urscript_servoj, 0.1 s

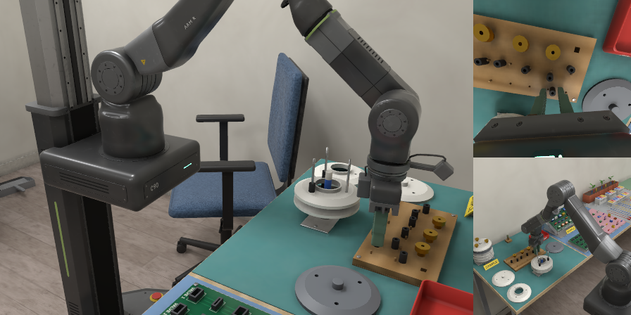R joints -4 58 72 0 49 -8, 645 -27 38, 0 0 -100, 20 -98 0, 22. Torso joints 509. Base. Camera 745 -754 480, -44 81 -39, 88 47 0
servoj([-0.0649, 1.0185, 1.2635, 0.0023, 0.8561, -0.1361])
rq_move(203)
set_torso([0.509])
set_base([0.000, 0.000, 0.0000])

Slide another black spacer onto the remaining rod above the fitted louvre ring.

servoj([-0.0640, 1.0185, 1.2625, 0.0023, 0.8577, -0.1369])
rq_move(233)
set_base([0.000, 0.000, 0.0001])
